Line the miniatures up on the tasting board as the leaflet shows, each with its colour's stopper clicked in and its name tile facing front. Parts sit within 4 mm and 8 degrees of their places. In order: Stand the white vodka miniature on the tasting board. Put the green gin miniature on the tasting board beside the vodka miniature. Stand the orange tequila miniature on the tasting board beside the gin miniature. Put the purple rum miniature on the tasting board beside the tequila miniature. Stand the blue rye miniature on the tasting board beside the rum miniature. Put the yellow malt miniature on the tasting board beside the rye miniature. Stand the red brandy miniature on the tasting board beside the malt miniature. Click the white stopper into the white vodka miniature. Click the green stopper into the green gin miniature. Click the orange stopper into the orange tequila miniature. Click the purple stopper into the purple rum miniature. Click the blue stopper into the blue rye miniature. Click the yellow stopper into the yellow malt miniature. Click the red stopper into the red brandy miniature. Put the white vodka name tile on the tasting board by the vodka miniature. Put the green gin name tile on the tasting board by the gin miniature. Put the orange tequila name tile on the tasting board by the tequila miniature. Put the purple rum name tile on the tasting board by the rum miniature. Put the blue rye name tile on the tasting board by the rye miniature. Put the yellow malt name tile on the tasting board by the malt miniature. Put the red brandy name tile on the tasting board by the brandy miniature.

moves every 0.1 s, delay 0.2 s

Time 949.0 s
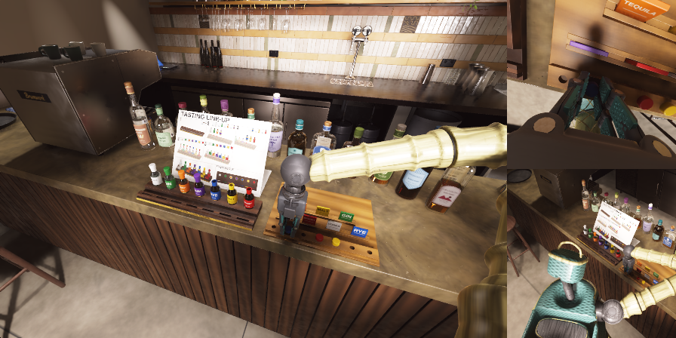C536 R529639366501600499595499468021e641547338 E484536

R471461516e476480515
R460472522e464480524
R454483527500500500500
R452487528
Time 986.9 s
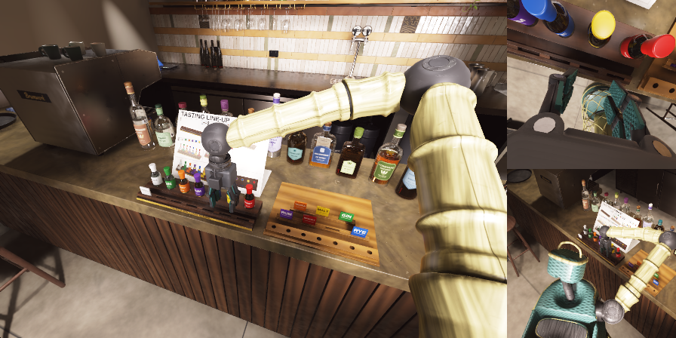C536 R485626377500600500595500468058e598530361 E484536

R558501499
R558501502
R558502504
R558501504
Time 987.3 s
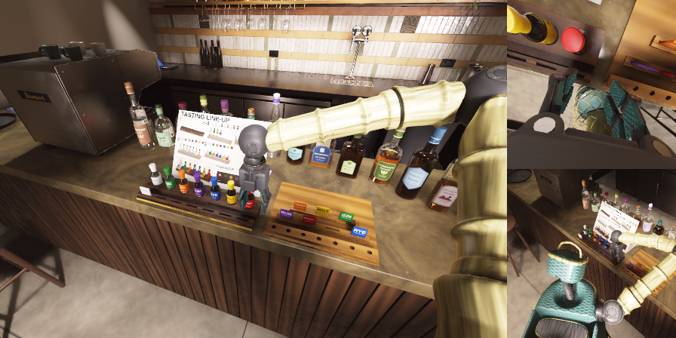C536 R510626377500600500595500468058e622534349 E484536

R559501504
R558501505e547524464
R558502504e544527463
R558501505e540527462
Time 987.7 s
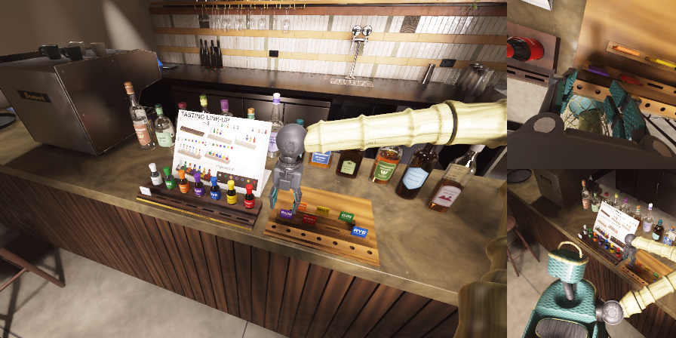C536 R535626379500600500595500468058e644543334 E484536

R558500505
R558501504
R557501504
R552501504
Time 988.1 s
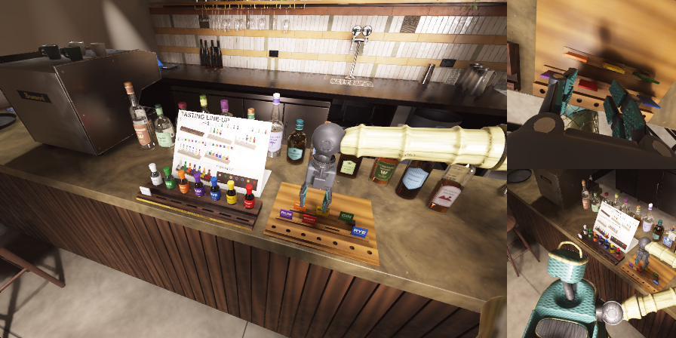C536 R556626380500600499595500468058e660556317 E484536

R545502503
R534506503
R523509502
R511510501
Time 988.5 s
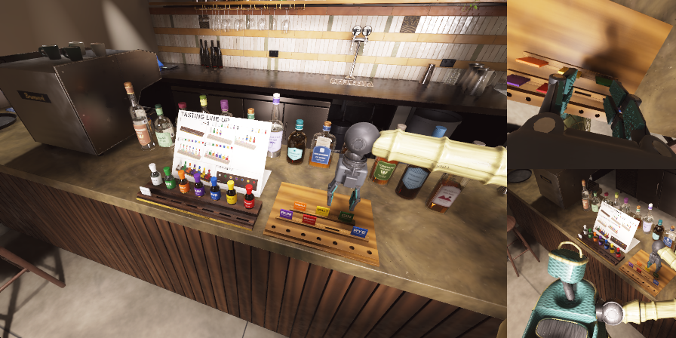C536 R578628382500600499595500468058e669566303 E484536

R503509500
hold
hold
hold
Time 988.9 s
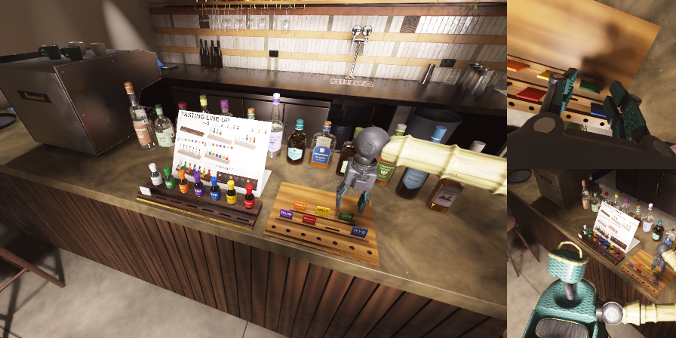C536 R581631382501600499595499468058e670568302 E484536

R500500500
hold
hold
R499500499
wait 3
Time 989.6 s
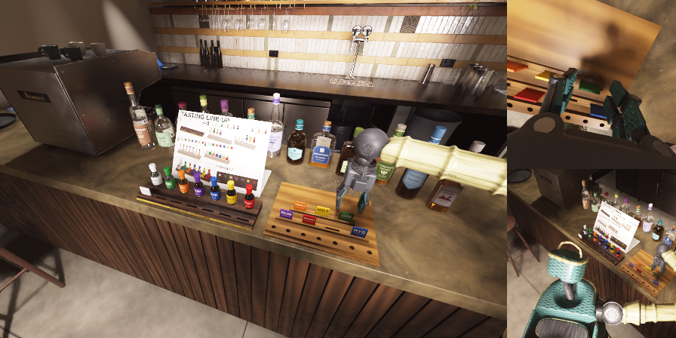C536 R581631382501600499595499468058e670568302 E484536

R499505500
R500511500
R500516500
R500517499
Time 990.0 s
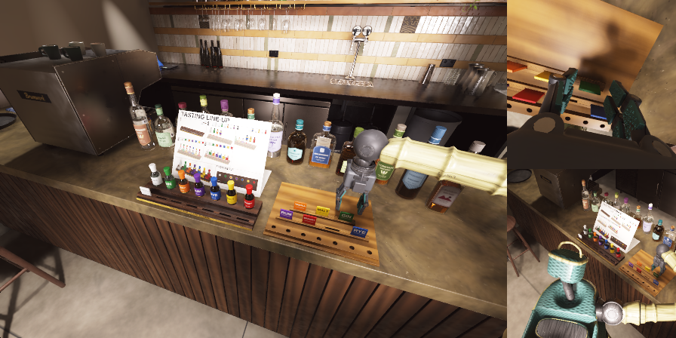C536 R581634382501600499595499468058e670569302 E484536

R499513499
R499507500
R499503500
hold
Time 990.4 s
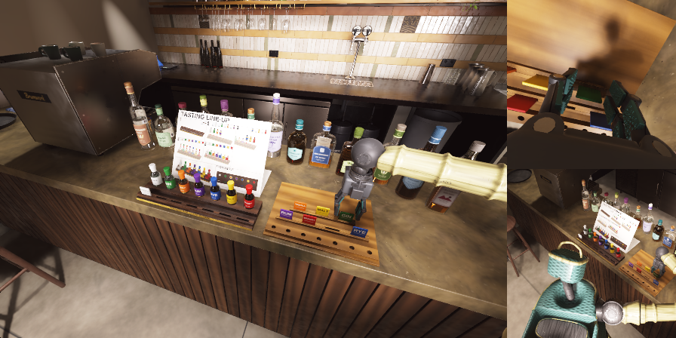C536 R581640382501600499595499468058e670569302 E484536

hold
R500499500500500500474
hold
hold
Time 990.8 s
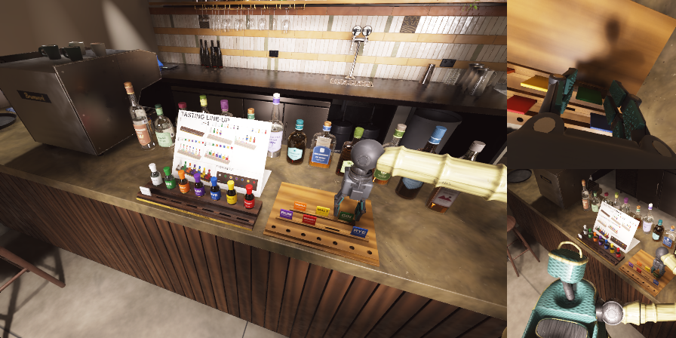C536 R581640382501600499595499468056e670569302 E484536

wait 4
R499499499
hold
R499499499
hold
hold
R499490499
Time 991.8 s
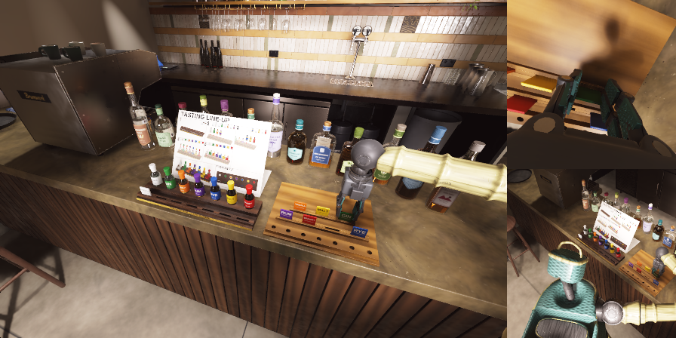C536 R581640382501600499595499468043e670569302 E484536

R497479499
R486468498
R473464496
R458474495
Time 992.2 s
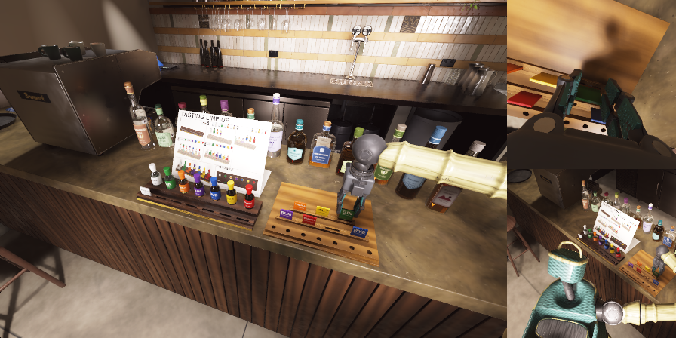C536 R579632382501600499595499468043e669567303 E484536

R448489494e477472535
R443497494
R442501494
R442501493
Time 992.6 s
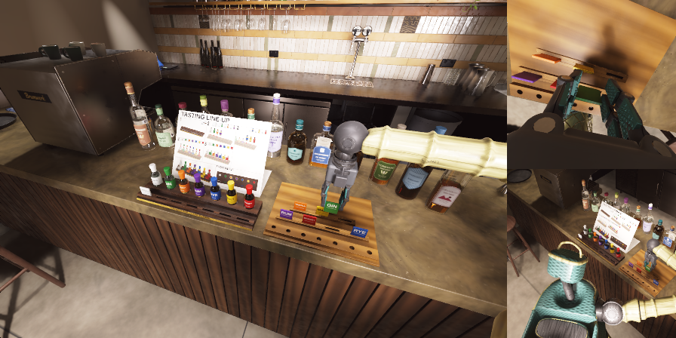C536 R556625379502600499595498468043e660555317 E484536

R442501493
R442501493
R442501493
R442502493e454482536
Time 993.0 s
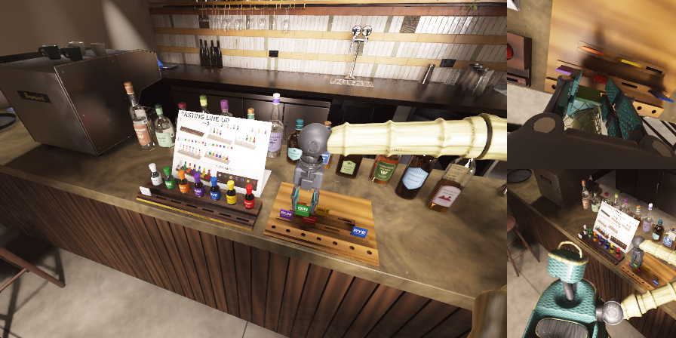C536 R535626377502600499595498468043e644542334 E484536

R442501494e453485534
R442501496
R442501497
R442502500
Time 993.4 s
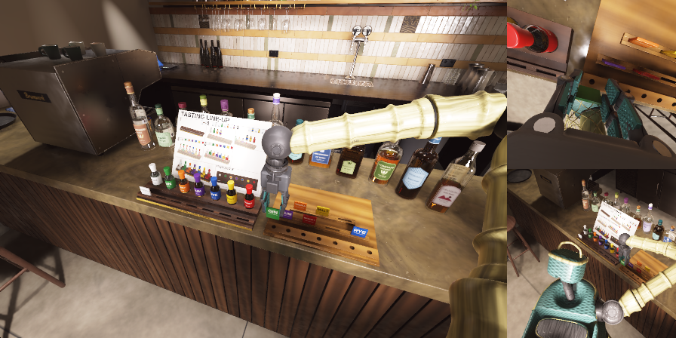C536 R508626374502600499595498468043e622534349 E484536

R442501504
R443502508
R443502512
R444501515
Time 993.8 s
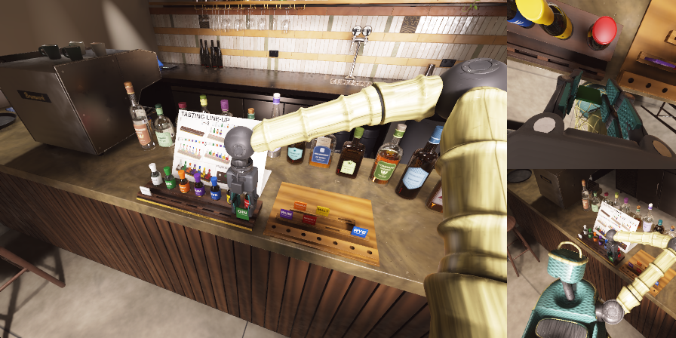C536 R483627376502600499595498468043e598529360 E484536

R445501518e449507518
R447501522e451508515
R448502524
R448502525
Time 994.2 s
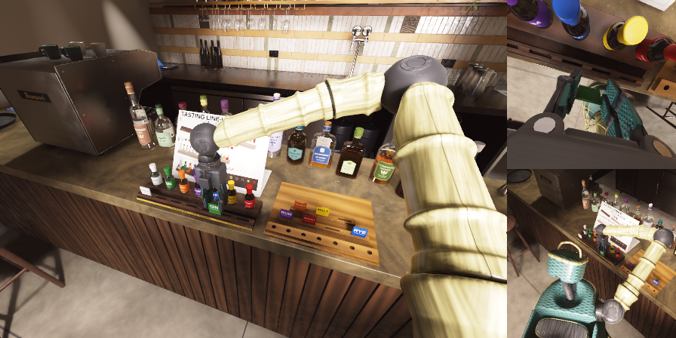C536 R463627383502600499595498468043e575531368 E484536

R448502526
R448502526
R448502526
R448502525
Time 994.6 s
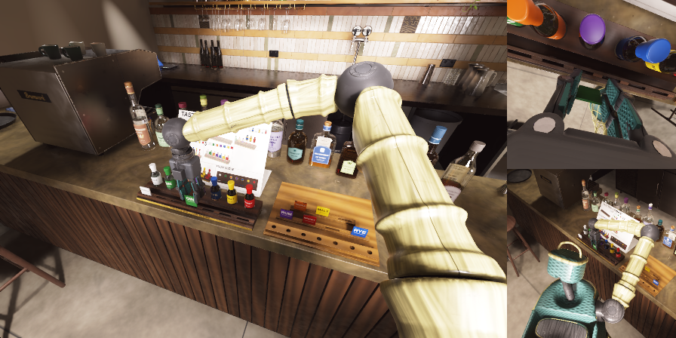C536 R441628393502600499595498468043e553535371 E484536

R449501524
R454501522
R461502520
R472507515
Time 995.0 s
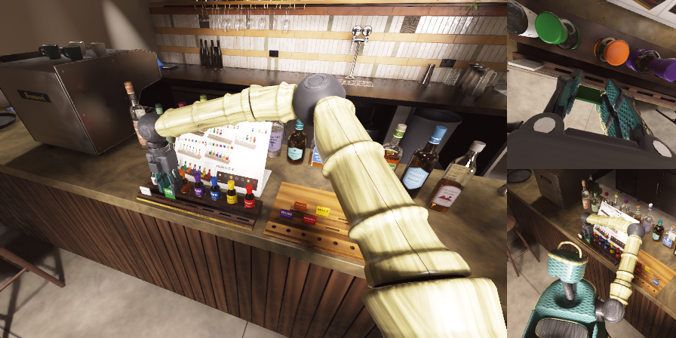C536 R420628403502600499595498468043e531541372 E484536

R482511511
R491511506
R498509503
R500505501
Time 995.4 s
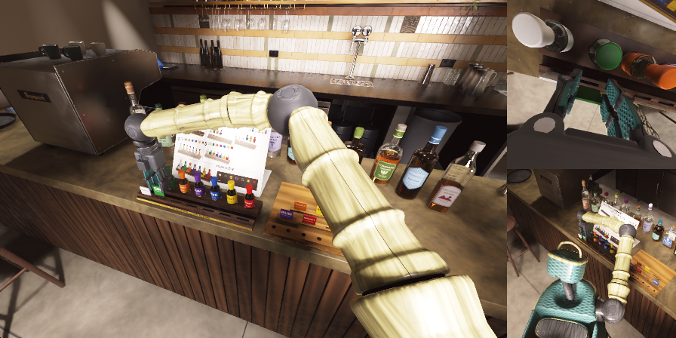C536 R411632408501600499595498468043e522546371 E484536

hold
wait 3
R501500500
hold
hold
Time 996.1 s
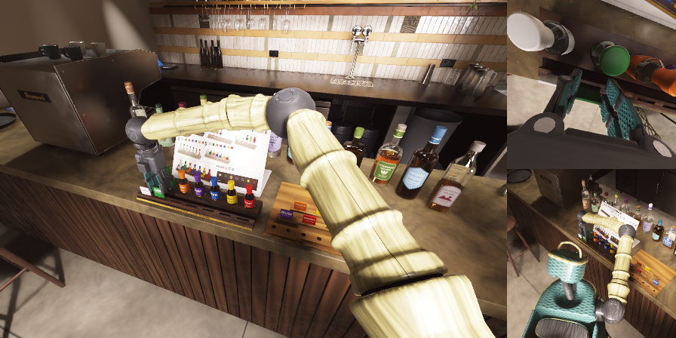C536 R411634408501600500595499468043e521547371 E484536

hold
R500500500
R501502500
R501505500
R500506500
R500506500
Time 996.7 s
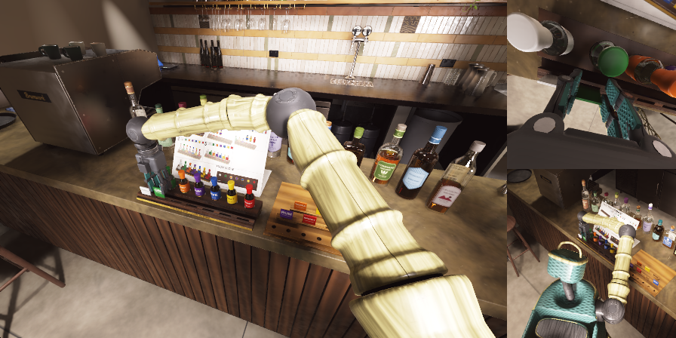C536 R411635408501600500595499468043e522547371 E484536

R500505499
R500505499
R500505500
R499504500
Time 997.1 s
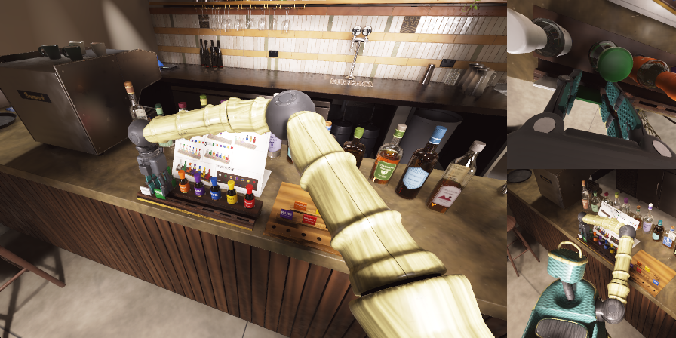C536 R411637408501600500595499468043e522549372 E484536

hold
hold
hold
hold
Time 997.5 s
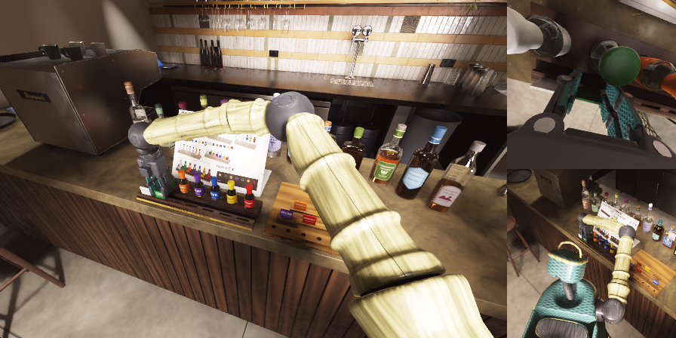C536 R411638408501600500595499468043e521549372 E484536

R500500500500500500511
hold
hold
hold
hold
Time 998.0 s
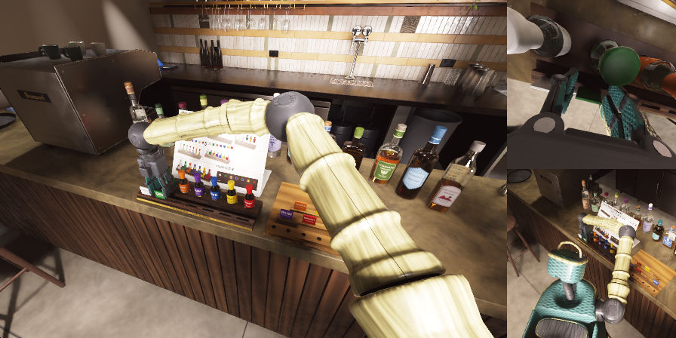C536 R411638408501600500595499468054e521549372 E484536

hold
R500490499
R501479499
R504464499
R509455499
R519451498
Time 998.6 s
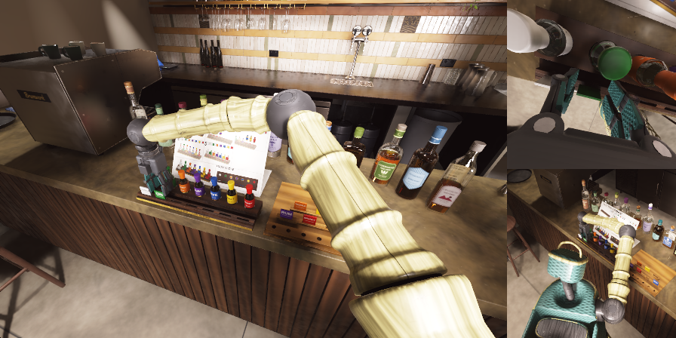C536 R411632408501600500595499468054e523545371 E484536

R530457496499500500504
R542469496e542474498
R550481496e549480499
R554492495
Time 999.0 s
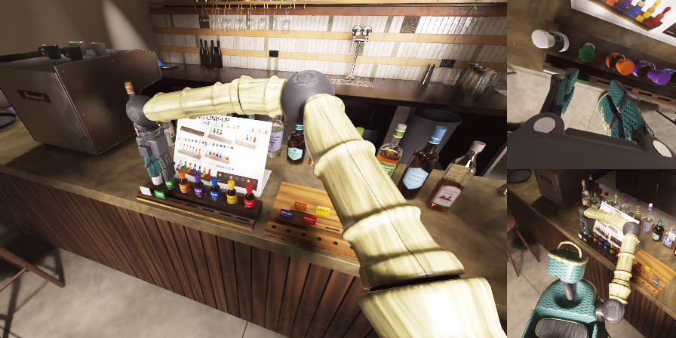C536 R421613407501600500595499468058e537533370 E484536

R556500494
R556503495
R556504494
R556504494
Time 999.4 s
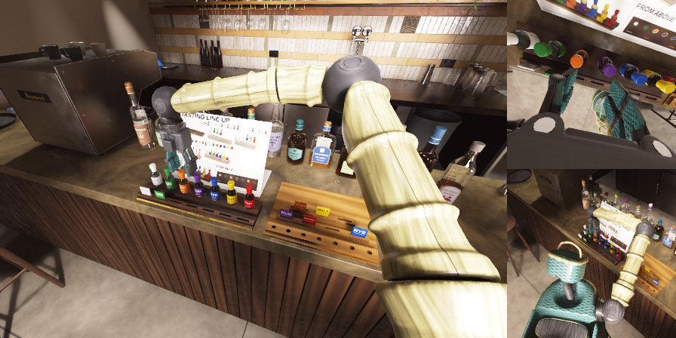C536 R447611404500600500595500468058e560530369 E484536

R556504494
R556504495
R556505495
R556504494
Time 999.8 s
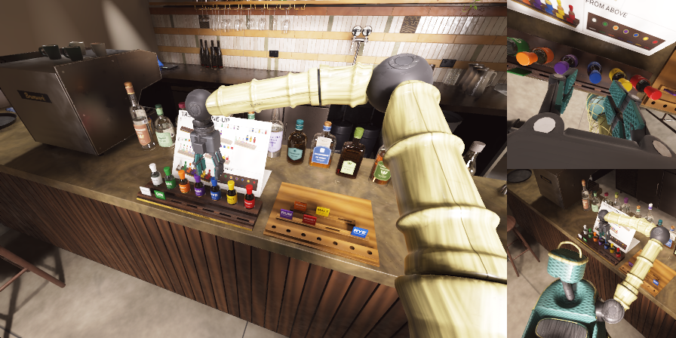C536 R471612402500600500595499468058e583530366 E484536

R556504494
R556504494
R556504494
R556504494
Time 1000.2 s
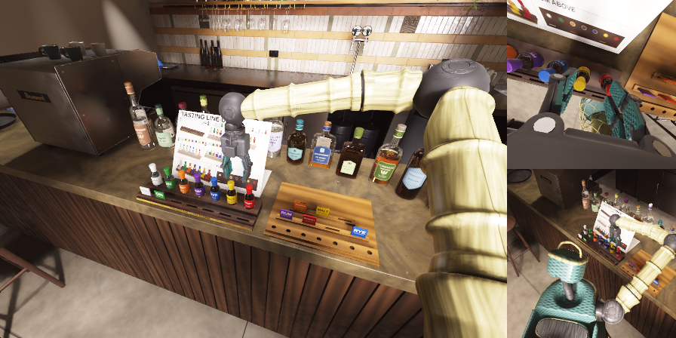C536 R492613400500600499595500468058e605532358 E484536

R555504494
R555504495
R555505495
R555506494
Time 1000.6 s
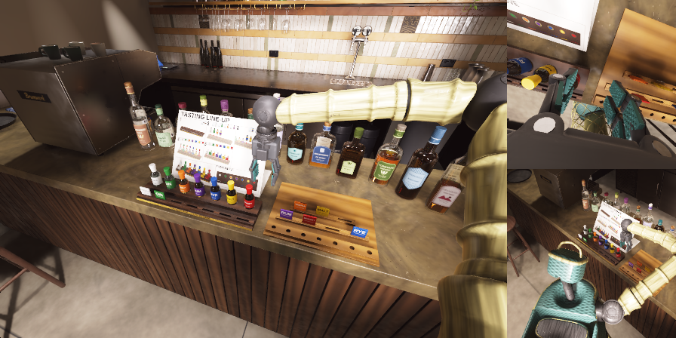C536 R518615398500600499595500468058e626536347 E484536

R552510495
R541519496500500499500
R528527497
R514528498
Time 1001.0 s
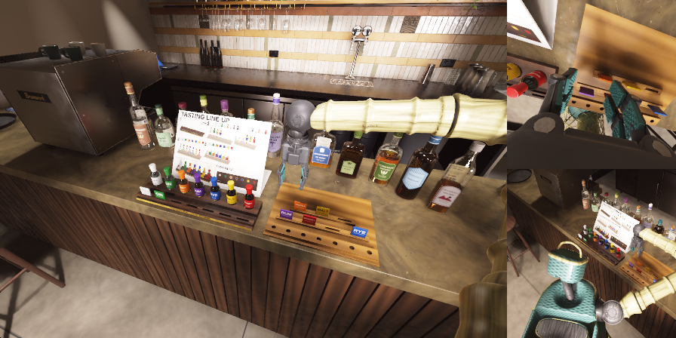C536 R539620396500600499595500468058e642544336 E484536

R505524499
R501517500
R500510500
R500504500
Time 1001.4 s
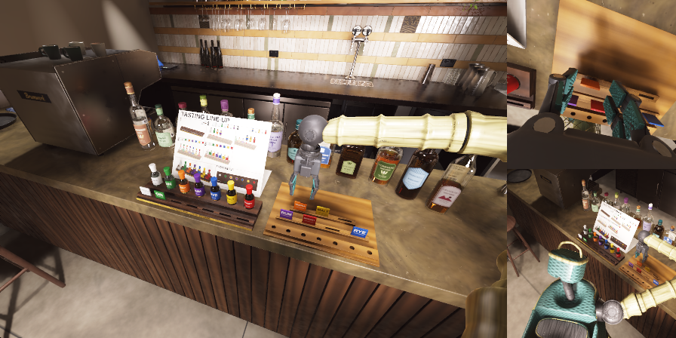C536 R544630395501600499595499468058e645548335 E484536

hold
R499500499
hold
hold
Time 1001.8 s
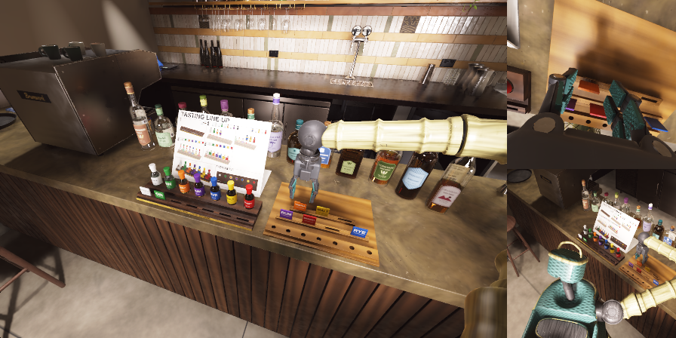C536 R544631395501600499595499468058e644548335 E484536

hold
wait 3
R498505500
R498512500e499507503
R499517500
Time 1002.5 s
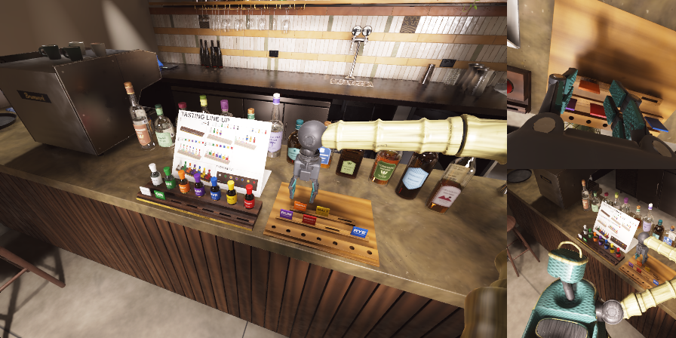C536 R543633395501600499595499468058e644548335 E484536

R500517500
R500512500
R499508499
hold
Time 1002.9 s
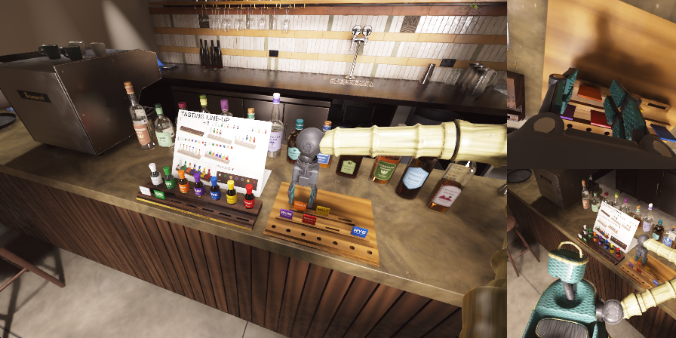C536 R543639395501600499595499468058e644551337 E484536

R500501499
R500500499500500500474
hold
R499499500
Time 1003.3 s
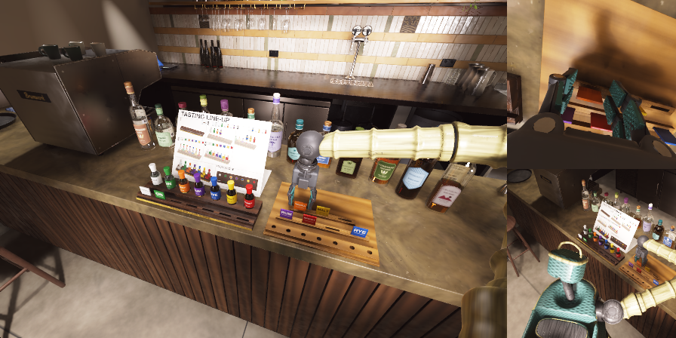C536 R543640395501600499595499468052e644551337 E484536

hold
hold
hold
R499490500
R497479499
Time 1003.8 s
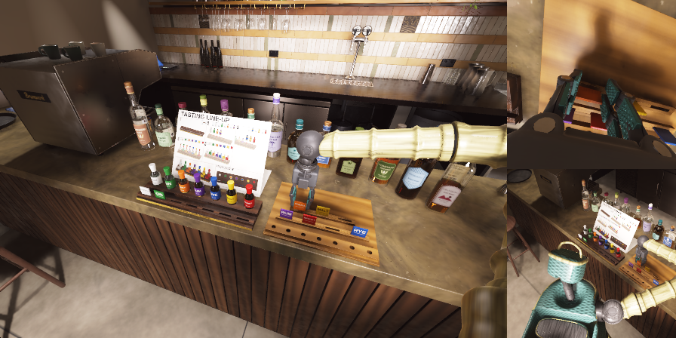C536 R543640395501600499595499468043e644551337 E484536

R488467494
R476463489
R461474484
R451490480
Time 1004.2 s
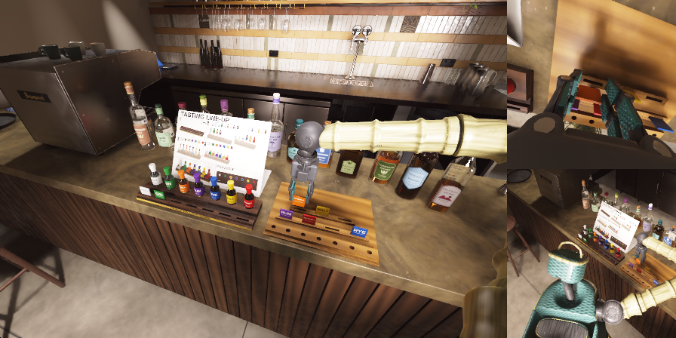C536 R537626392501600499595499468043e642546337 E484536

R446499478500500500500e466487526
R446501478
R447502477
R446502477
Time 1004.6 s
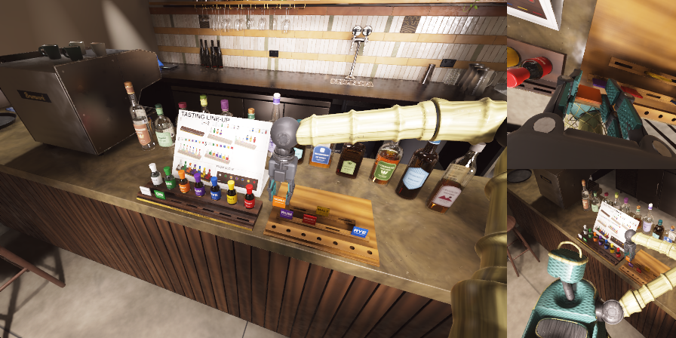C536 R517626384502600500595498468043e627539347 E484536

R445501478
R445502480
R445502485e450493522
R444502491e448496521
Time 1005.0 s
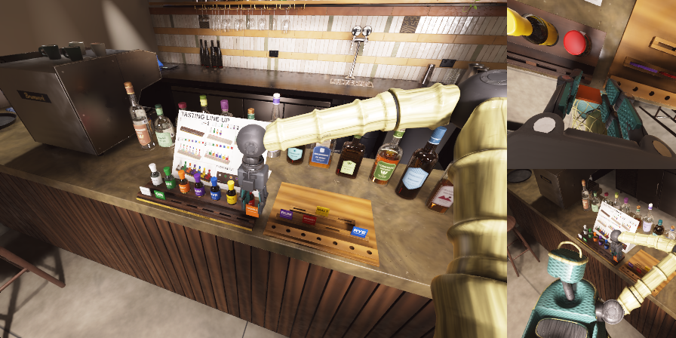C536 R494626375502600500595498468043e607533358 E484536

R443502499e445498520
R442502507e445500518
R445503516
R448503523
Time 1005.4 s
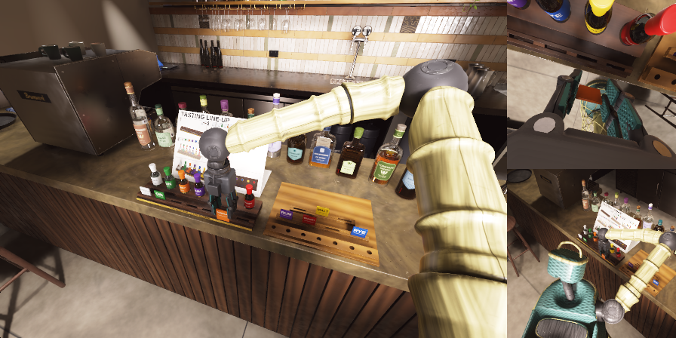C536 R467627375502600499595498468043e584532366 E484536

R451503529
R453502534
R454502536
R456502536
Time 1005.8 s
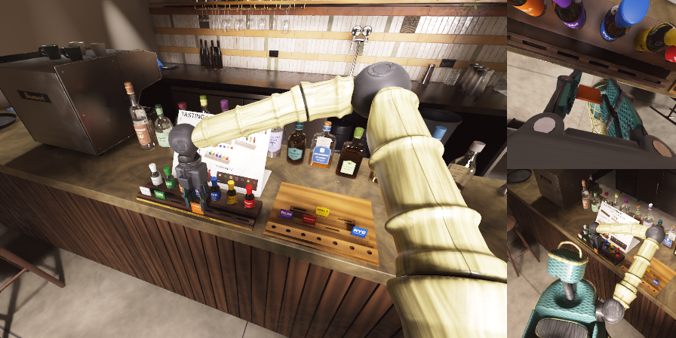C536 R447628387502600499595498468043e562535371 E484536

R460503533
R465503529
R475507521
R484510514
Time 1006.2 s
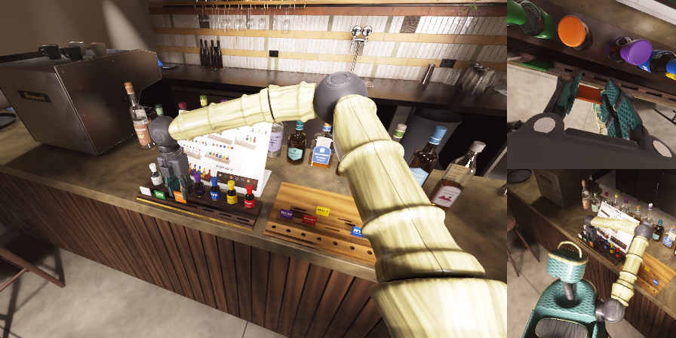C536 R430629400502600499595498468043e544540373 E484536

R493511508
R498509504
hold
hold
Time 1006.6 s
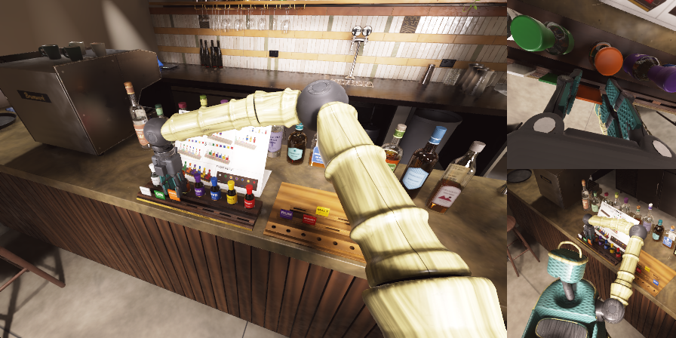C536 R427634403501600500595499468043e539544373 E484536

hold
hold
hold
R501501500
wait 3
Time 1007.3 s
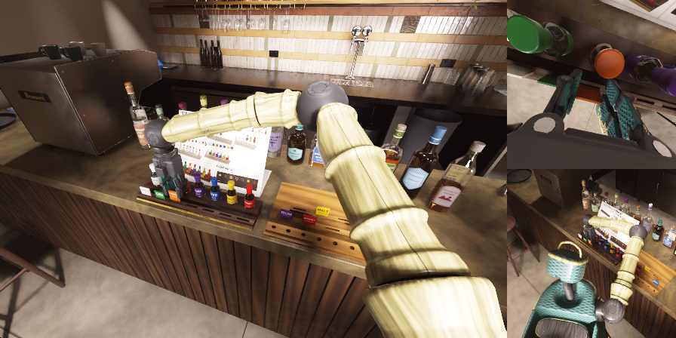C536 R427634403501600500595499468043e539544374 E484536

hold
R500502499
R500505499
R500506499
R500506500
R499505500
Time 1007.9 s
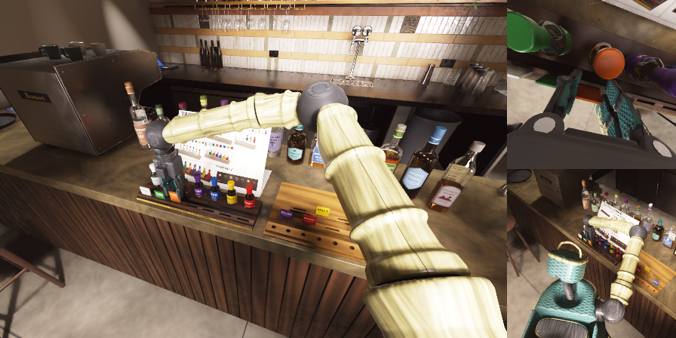C536 R427635402501600500595499468043e539545374 E484536

R499505500
R500505500
R500504500
hold
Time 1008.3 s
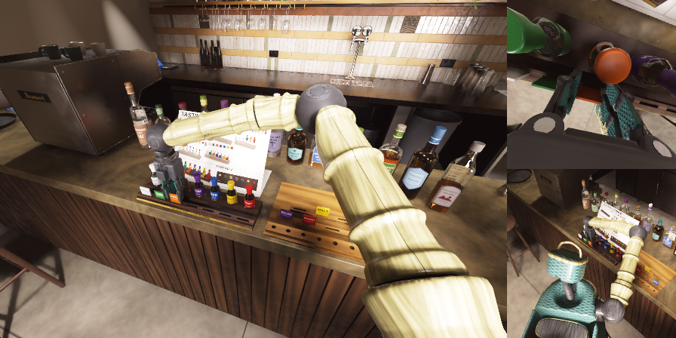C536 R427638403501600500595499468043e539546374 E484536

hold
hold
hold
R500499499500500500511
hold
